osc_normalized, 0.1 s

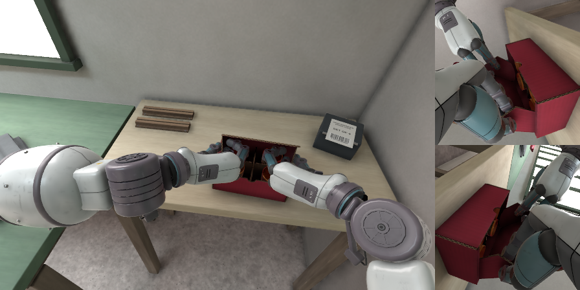R 656 -203 123, 93 17 -34, -18 98 1, 6, tips 20 40 153, 29 58 154, 6 74 153. L 627 -51 124, 92 18 -35, -20 98 -1, 3, tips 21 -44 153, 30 -63 154, 6 -70 153. Base. Camera 251 -167 522, 67 24 -70, 37 -93 3

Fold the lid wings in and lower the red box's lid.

[-0.008, -0.001, -0.021, -0.001, -0.022, 0.011, 1.00, 0.000, 0.000, 0.000, 0.000, 0.000, 0.000, 0.000, 0.000, 0.000, -0.007, 0.003, -0.022, 0.019, -0.010, -0.004, 1.00, 0.000, 0.000, 0.000, 0.000, 0.000, 0.000, 0.000, 0.000, 0.000, 0.000, 0.000, 0.000]
